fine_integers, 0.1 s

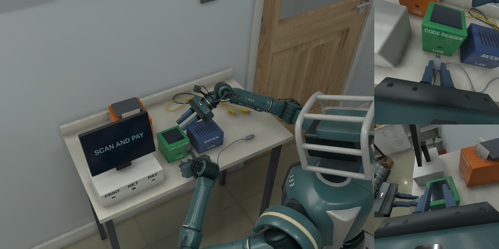R 620 -20 147, 35 81 -47, 92 -40 0, 30. L 537 58 45, 73 -32 -61, -40 -92 0, 17. Base. Camera -106 821 1182, 47 -56 -68, -78 -63 -2
62021,-2012,14690,-19201,-12601,-11503,2974,53691,5798,4549,26135,-5391,12830,1687,0,0,0

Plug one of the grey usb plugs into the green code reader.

62271,-1505,13290,-19199,-12607,-11520,2974,54323,5491,3744,26054,-5331,12863,13,-5,11,3
